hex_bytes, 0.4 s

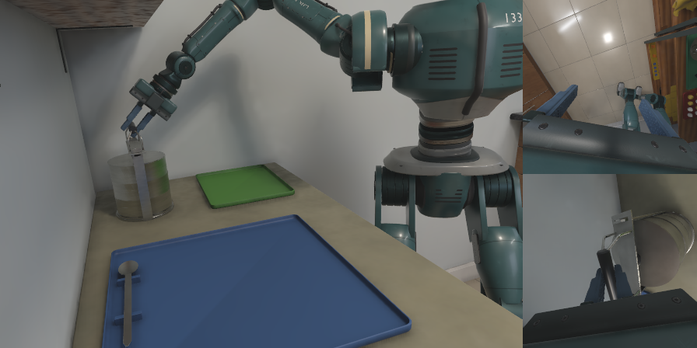R -346 165 958, -67 70 -25, 65 71 26, 18. L 753 147 493, 0 100 0, -98 0 20, 110. Base. Camera 388, -2 30 95, 100 7 0

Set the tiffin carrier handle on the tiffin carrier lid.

7F585184D800800800EE7800800800800800800000800800800
